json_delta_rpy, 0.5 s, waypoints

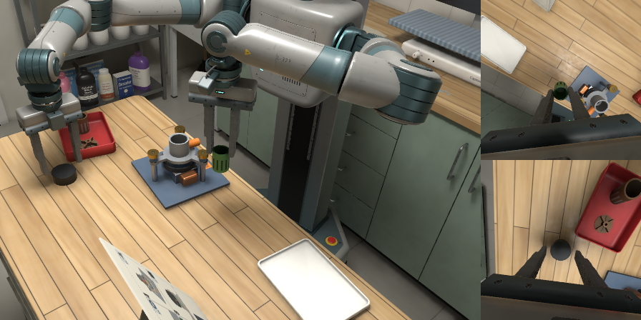R 746 -209 49, 0 0 -100, -98 19 0, 72. L 566 144 175, 0 0 -100, 46 -89 0, 37. Camera 1188 658 777, -63 -47 -62, -63 78 5

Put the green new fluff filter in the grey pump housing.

{"right": {"position": {"x": 0.4, "y": -0.3, "z": -2.2}, "rotation": {"roll": 0.0, "pitch": -0.2, "yaw": -0.1}}, "left": {"position": {"x": -20.3, "y": -148.5, "z": 7.2}, "rotation": {"roll": -0.4, "pitch": 0.0, "yaw": -0.3}, "grip": 0.21}}
